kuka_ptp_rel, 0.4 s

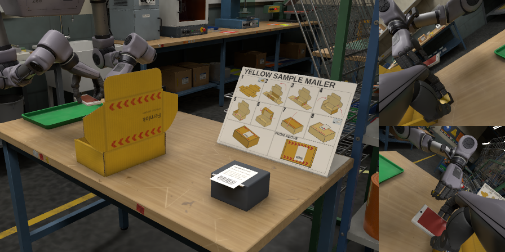R joints -4 -6 117 -146 106 107, 326 -41 983, 0 3 -100, 11 99 3, 45, tips 15 13 124, 23 73 126, 5 72 125, -13 72 122, -32 67 109. L joints -13 8 118 -135 93 110, 292 92 944, 0 -3 -100, -17 98 -3, 19, tips 16 -26 124, 22 -59 126, 5 -60 125, -12 -56 121, -30 -54 109. Torso joints 567. Base. Camera 1472 -757 1342, -64 69 -33, 73 68 0

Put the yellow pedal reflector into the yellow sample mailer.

R: PTP_REL {A1 -0.26, A2 -0.07, A3 0.17, A4 -0.06, A5 0.01, A6 -0.05}
R: GRIP(29.8)
R: SET_thumb({thumb_x -1.2, thumb_y 0.0, thumb_z 0.1})
L: PTP_REL {A1 -0.25, A2 0.08, A3 0.15, A4 0.05, A5 -0.06, A6 0.02}
L: GRIP(3.8)
L: SET_ring({ring_x 0.2, ring_y -0.7, ring_z 1.0})
SET_base({forward 99.7, left -15.6, turn_left -0.67})
